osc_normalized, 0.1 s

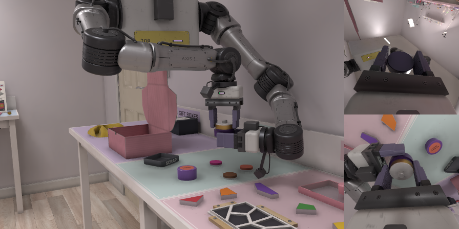R 424 33 1001, 0 0 -100, -75 -66 0, 52. L 425 34 960, -79 -61 0, 61 -79 0, 58. Base. Camera 1272 -516 1165, -90 41 -13, 42 91 -3

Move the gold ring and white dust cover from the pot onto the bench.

[0.001, 0.001, -0.006, 0.000, 0.000, 0.000, 0.11, 0.000, 0.000, 0.000, 0.000, 0.000, 0.000, -0.03, 0.000, 0.000, 0.000]
